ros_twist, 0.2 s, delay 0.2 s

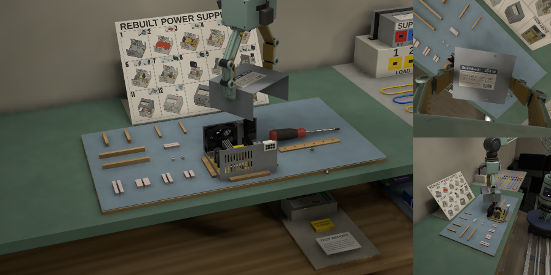R 1032 -68 179, 0 -1 -100, -48 -88 1, 149. Base. Camera 802 1435 816, 20 -86 -46, -98 -21 -3

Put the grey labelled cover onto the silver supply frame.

twist: {linear: {x: 0.013, y: 0.205, z: -0.031}, angular: {x: 0.00, y: 0.00, z: -1.02}}
gripper: {position: 0.141}
cmd_vel: {linear: {x: 0.000, y: 0.000}, angular: {z: 0.00}}
